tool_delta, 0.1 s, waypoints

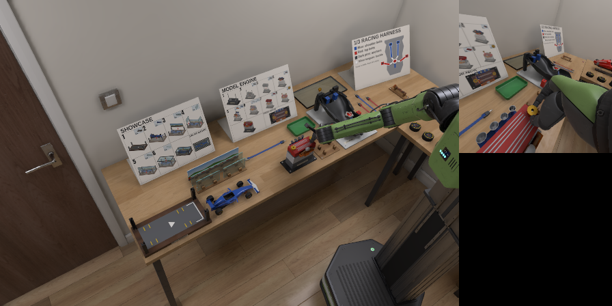R 399 1302 1169, -29 93 23, 64 1 77, 7, tips 11 33 123, 16 65 125, 7 44 68, -10 40 60. Base. Camera 1447, 0 77 64, 100 0 0

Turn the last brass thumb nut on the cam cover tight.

R503500501492502518493t508507499i500492498m500500495r500501497 B500500501
